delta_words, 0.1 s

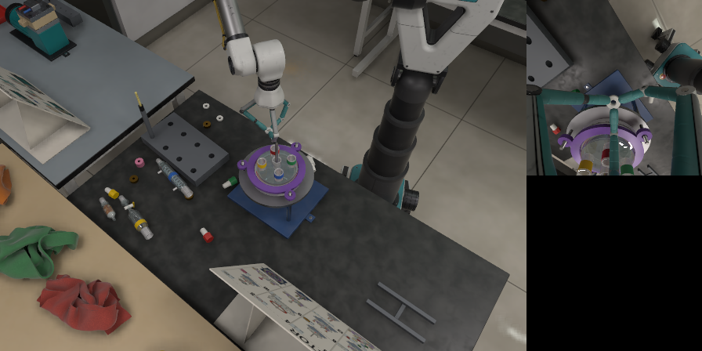R -5 998 833, -1 100 -6, 96 -1 -27, 17, tips 0 -14 164, 13 7 166, -13 7 167. Base. Camera 1130, -2 82 57, 100 2 0

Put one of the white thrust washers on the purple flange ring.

R left 31 up 25 near 48 tipaway 1 cw 1 tipright 1 close 15t500507496i490495495m511495495 B500500500
